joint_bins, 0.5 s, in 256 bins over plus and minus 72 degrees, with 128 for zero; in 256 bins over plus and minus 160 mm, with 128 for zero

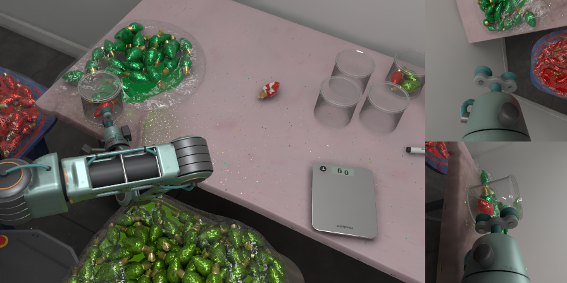R joints 88 46 24 122 -69 9 -31, 483 -143 55, 67 74 0, 1 0 100, 0. L joints 169 16 27 118 26 -15 65, 546 177 347, 64 -9 -76, -67 41 -62, 40. Torso joints 519. Camera -234 -801 1134, 57 26 -78, 46 -88 5

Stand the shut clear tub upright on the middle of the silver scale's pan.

126 124 133 124 130 132 131 0 128 128 128 128 128 128 128 255 128
